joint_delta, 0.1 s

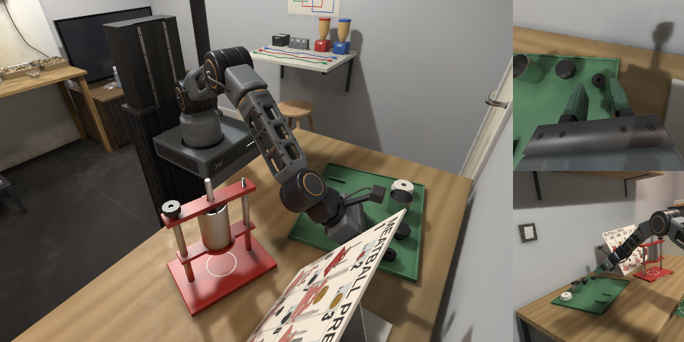R joints 21 55 70 77 39 75, 733 -138 66, 74 37 -57, 45 -89 0, 37. Torso joints 476. Base. Camera 811 -605 545, -52 62 -58, 78 62 -4

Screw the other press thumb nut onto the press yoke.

R494516480496496509500 B500500500
